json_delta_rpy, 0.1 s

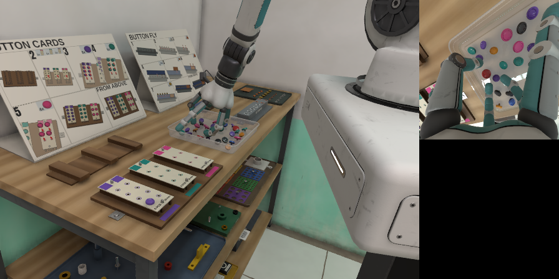R 374 -462 42, 33 -7 -94, -92 21 -34, 48, tips 0 -32 146, 110 -35 131, 19 26 147, -19 26 146, -113 -37 129. Base. Camera 264 410 393, 9 -91 -41, -99 -13 8

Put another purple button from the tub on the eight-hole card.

{"arm": {"position": {"x": 0.6, "y": -0.4, "z": -3.5}}}
